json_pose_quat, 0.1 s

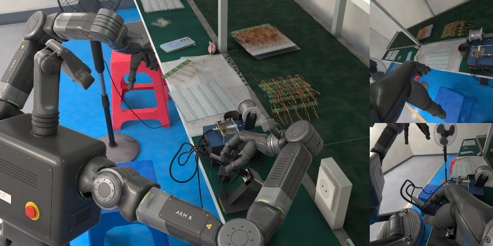R 349 -392 158, -52 50 -69, 65 76 6, 18, tips 16 29 124, 21 62 125, 5 61 125, -12 59 121, -28 57 109. L 430 -75 291, 0 0 -100, -100 0 0, 96, tips 15 12 123, 21 -106 124, 4 -106 125, -13 -107 122, -28 -104 102. Camera -507 -830 999, 67 44 -59, 53 -85 -4
{"right": {"position": [0.349, -0.392, 0.158], "rotation": [0.359, -0.309, -0.866, -0.161], "gripper": 0.018, "thumb": [0.016, 0.029, 0.124], "index": [0.021, 0.062, 0.125], "middle": [0.005, 0.061, 0.125], "ring": [-0.012, 0.059, 0.121], "little": [-0.028, 0.057, 0.109]}, "left": {"position": [0.430, -0.075, 0.291], "rotation": [0.001, -0.707, 0.707, 0.002], "gripper": 0.096, "thumb": [0.015, 0.012, 0.123], "index": [0.021, -0.106, 0.124], "middle": [0.004, -0.106, 0.125], "ring": [-0.013, -0.107, 0.122], "little": [-0.028, -0.104, 0.102]}}

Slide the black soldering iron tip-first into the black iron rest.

{"right": {"position": [0.351, -0.394, 0.155], "gripper": 0.003, "thumb": [0.014, 0.055, 0.115], "index": [0.020, 0.049, 0.121], "middle": [0.004, 0.053, 0.122], "ring": [-0.012, 0.056, 0.120], "little": [-0.027, 0.058, 0.109]}}
